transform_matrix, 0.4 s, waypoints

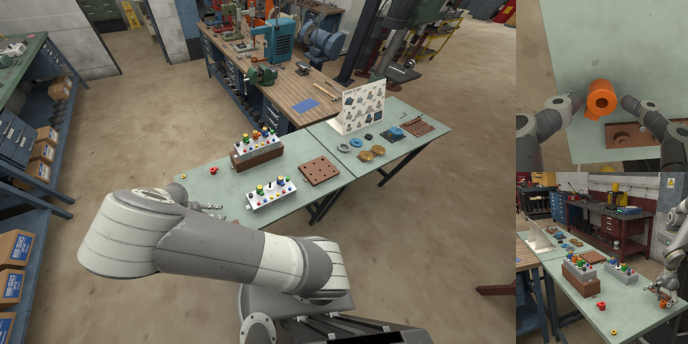R 338 416 40, 1 -4 -100, 28 -96 5, 46, tips 0 -36 176, 30 125 157, 0 33 178, -30 124 157. Base. Camera 13 150 867, 59 -6 -81, -9 -100 0
matrix: 0.960 0.281 0.013 0.338 0.281 -0.959 -0.045 0.416 0.000 0.047 -0.999 0.040; gripper: 0.046; thumb: 0.000 -0.036 0.176; index: 0.030 0.125 0.157; middle: 0.000 0.033 0.178; ring: -0.030 0.124 0.157
base: 0.000 0.000 0.000

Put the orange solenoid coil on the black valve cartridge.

matrix: 0.957 0.289 0.014 0.338 0.289 -0.956 -0.045 0.416 0.000 0.047 -0.999 0.041; gripper: 0.031; thumb: 0.000 -0.028 0.176; middle: 0.000 0.025 0.178
